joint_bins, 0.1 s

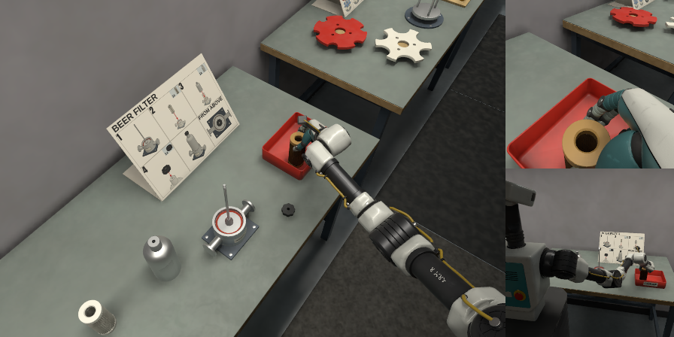R joints 42 34 48 9 -50 68, 610 -618 938, 49 15 -86, 28 -96 -2, 48, tips 16 15 124, 24 78 125, 6 78 125, -10 42 56, -22 42 51. Torso joints 381. Base. Camera 271 132 1911, 34 -48 -81, -83 -56 -1

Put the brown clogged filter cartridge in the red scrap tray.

128 128 128 128 128 128 92 126 118 129 128 131 128 128 132 129 128 128 128 128 128 128 128 128 128 128
